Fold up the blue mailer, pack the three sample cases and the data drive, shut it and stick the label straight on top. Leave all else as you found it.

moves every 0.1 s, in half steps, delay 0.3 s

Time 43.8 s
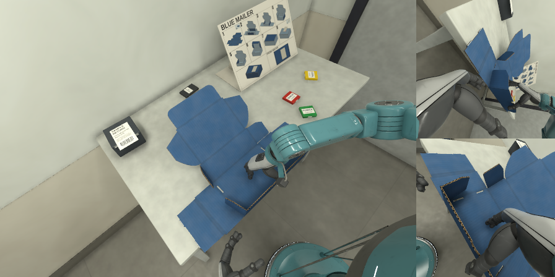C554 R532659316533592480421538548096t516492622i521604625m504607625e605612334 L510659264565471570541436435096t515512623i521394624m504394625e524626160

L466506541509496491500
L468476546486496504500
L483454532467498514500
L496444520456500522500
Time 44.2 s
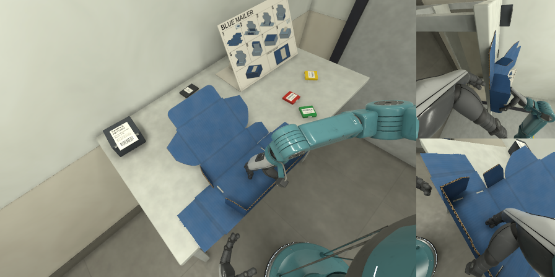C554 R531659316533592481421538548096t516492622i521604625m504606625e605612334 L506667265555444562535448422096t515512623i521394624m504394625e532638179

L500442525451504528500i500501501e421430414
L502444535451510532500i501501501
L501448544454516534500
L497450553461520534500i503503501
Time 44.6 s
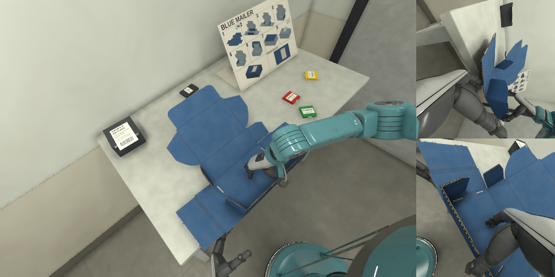C554 R532659316533592481421538548096t516492622i521604625m504607625e605612334 L503659272561468573542435436096t515512623i520394624m504394625e527633170

L487456561474528527500
L481464569485534519500
L479478573499532515500
L477494572513526514500i502501500
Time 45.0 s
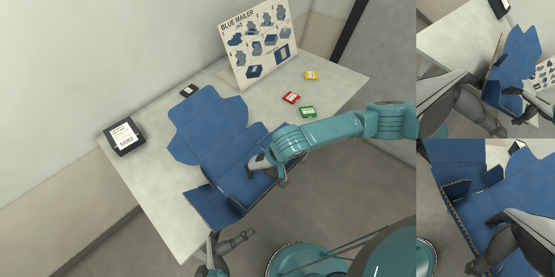C554 R531659316533592481421538548096t516492622i521604625m504607625e605611334 L504649282573507568552430451096t515512623i520394624m504394625e497613166

L471514562531514514500
L463528553542500516500
Rt499501500 L459536551532488522500i501501501
L459536555515482526500i501503501
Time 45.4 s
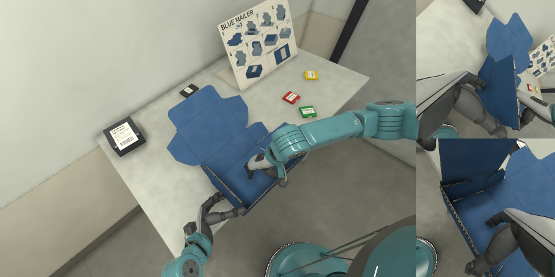C554 R531659316533592481421538548096t516492622i521604625m504606625e605611334 L500646296585515551548437439096t515512623i521396624m504394625e490616184

L452532560503486520500
L445528564497494510500i500501500
L453522561499508502500i499497499
Rm500504500 L473512549503522495500i499495499
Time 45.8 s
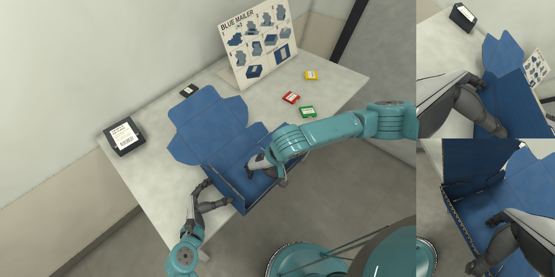C554 R531659316533592481421538548096t516492622i521604625m504607625e605611334 L491653307578517560561458433096t515513623i522399625m504394625e497625195

L502494526501530485500i499496499
L520480504494528478500t501498501
L532472488479516475500i500501500
Rt499500500 L535468478468500476500
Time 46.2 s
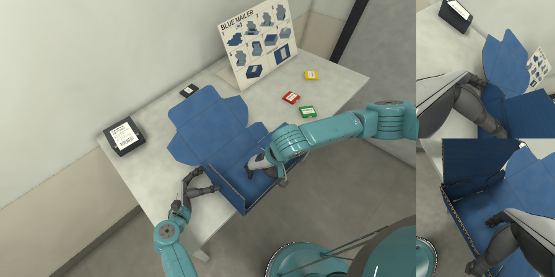C554 R531659316533592481421538548096t516492622i521604625m504606625e605611334 L484656318584515552553458426096t514513623i522395624m504394625e496623215

L533476486462482486500
L528486499462470498500t502500500i500497499e470482438
L526494507471468512500m500501501e472476451
L526500507480472524500e481480464
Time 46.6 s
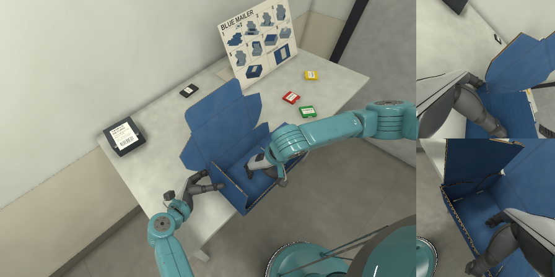C554 R531659316533592481421538548096t516492622i521604625m504606625e605611334 L490649315589508544539439432096t514512623i521397625m504393625e493620216

L528508506490478535500m499503501e491492475
R508518498495500493500 L529514505496484546500i499500500m498504501
R509512500496504498500 L527524505498492549500m498504501
R508504502503510504500 L521530507501500548500m498504501
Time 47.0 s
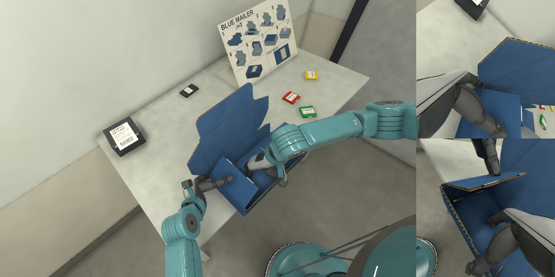C554 R531659316533592480421538548096t516492622i521604625m504606625e605611334 L494648316576528559560434454096t516513623i521393624m505391625e487616206

R505490507512520516500 L515528506500506541500t497499500i500502501
R501474507519528528500 L510522503501510532500m500500499
R497466494522532535500m500498500 L505516498500508521500t495499500i500503501m501499499
R493468480522534535500t500498501m500497500 L501508498i500501501
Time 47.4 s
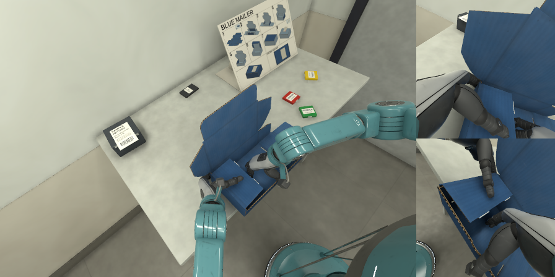C554 R532659316528594482422533553096t515492622i521604625m504609626e607612334 L498654318560551562580459456096t519512623i521393624m503395626e489618204

R486470472523536533500t500496501m500497500 Lt494499500m500499500
R478474465524538531500m500498500 Lm500499500
R463478455524538527500 Lt494500499i500499500
R451482451520538522500e427508433 Lt495499499
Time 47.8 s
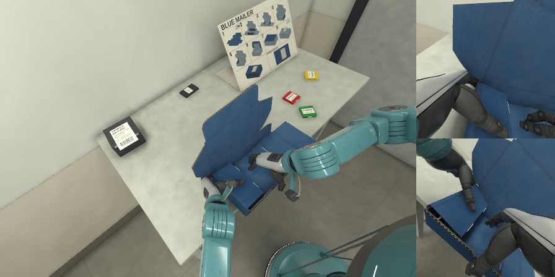C554 R530653315500600495433503575096t515491623i521604625m504608625e611616333 L498656318556558559583469453096t518512623i521395624m504394625e490619204

R447488464512528516500e435496444 Li500498499
R449498486507514508500 Lt495498499
R461504501502496505500 Lt497497500
R472508505496482503500t501500500 Lt498498500
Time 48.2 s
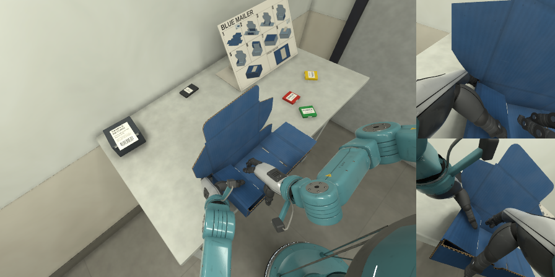C554 R521648306482597513458480589096t515488623i521604625m504607625e600620322 L498656318556558559583469453096t515512622i521395624m504394625e490619205

R485522503489482499500 Lt501496501i500501500
R492532498487488495500 Lt501497501
R497524496t501502501 Lt499497501
R500510500496498498500t501503501 Lt496498500
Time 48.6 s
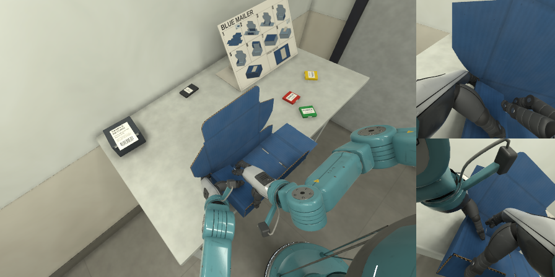C554 R513649306479597512455479587096t514486622i521604625m504607625e595619318 L498656318556558559583469453096t514510622i521393624m504394625e490619204

Ri500502499
R499502502500500500500 Li500501500
Rt501505502i500502499 Lt498499500
Ri500503499 Lt499499500i500503501
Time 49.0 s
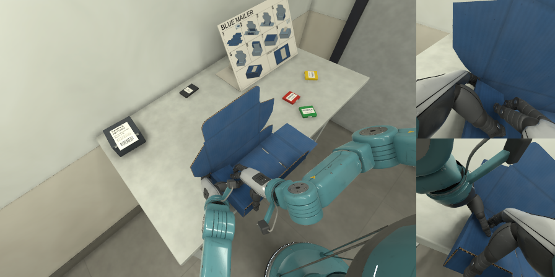C554 R512653305481598506451485586096t515485622i521605625m504607625e596619319 L498656318556558559583469453096t514508623i521394624m504394625e490619204

Rt500505502i500504499 Li500504501
Ri500504499 Lt500499500i500506502
Li500507502
Rt500504501i500499500 Li500508502
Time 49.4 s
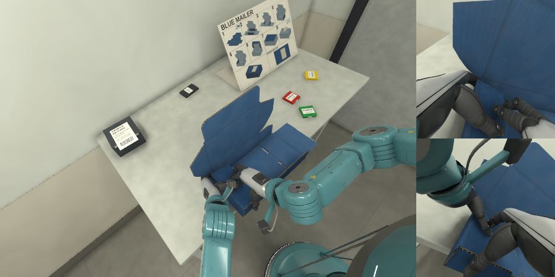C554 R512653305481598506451485586096t516487623i521604625m504607625e596619319 L498656318556558559583469453096t514507623i521395624m504394625e490619204

Li500508502
Lt500499500i499507502
Li499507502
Rt500502501i500503499
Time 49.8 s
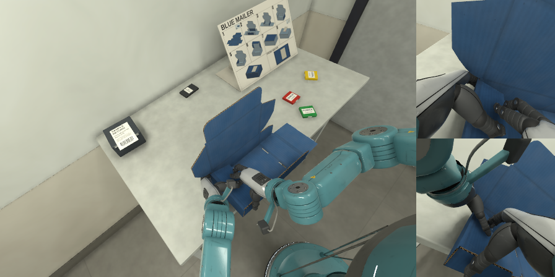C554 R512653305481598506451485586096t515489623i521606624m504607625e597619319 L498656318556558559583469453096t515508623i521400625m504394625e490619204

Rt500502501i501504499 Li500506501
Ri501505499
hold
hold
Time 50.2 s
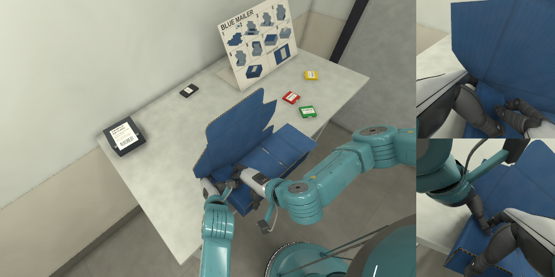C554 R512653305481598506451485586096t515487623i521603625m504607625e597619319 L498656318555558559583469453093t515507623i521404627m504394625e490619204

hold
Rt501505502
Li499503500
Rt502505502
hold
Rt502506502 Li500502501
hold
Li500503501
Ri500501500
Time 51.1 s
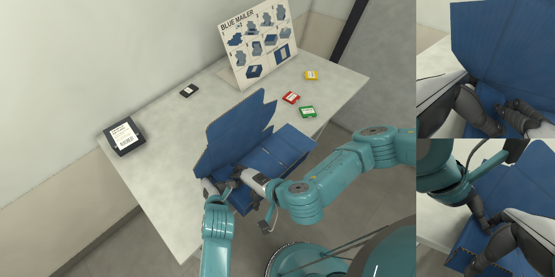C554 R512653305481598506451485586096t515488623i521606624m504607625e597620319 L498656318556558559583469453093t516507623i521405626m504394625e490619204

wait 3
Ri500499500
Li500503500
Rt501503501
Ri500499501
Li500502501
hold
Li499503501
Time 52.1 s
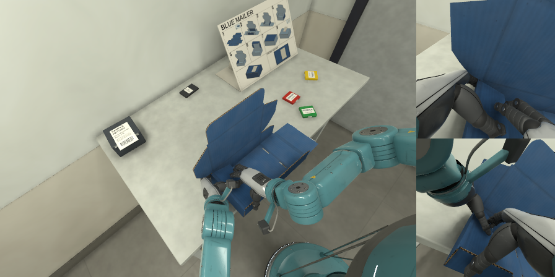C554 R512653305481598506451485586096t515488623i521607624m504607625e597620319 L498656318556558559583469453092t516507623i521406626m504394625e490619204

hold
Ri500499500
Rt501504501
Rt501505501
hold
Rt501504501
